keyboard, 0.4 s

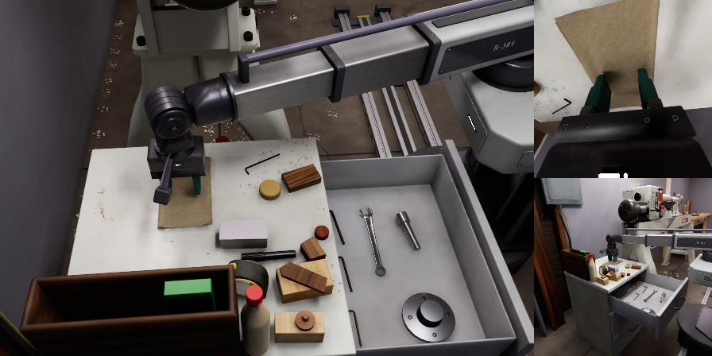R -158 737 588, 0 100 0, -100 0 -8, 44. Base. Camera 1383, 0 77 63, 100 0 0

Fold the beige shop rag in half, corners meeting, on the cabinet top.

> f3
